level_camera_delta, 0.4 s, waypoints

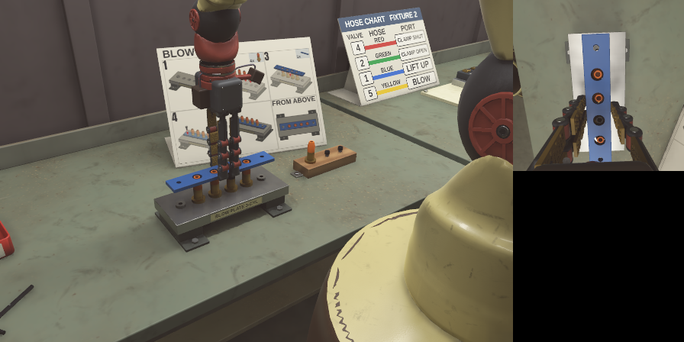R -69 411 769, 0 100 0, -56 0 83, 39. Base. Camera 1392, 0 49 87, 100 0 0

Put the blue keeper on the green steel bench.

R475479536500500500489 B501499500
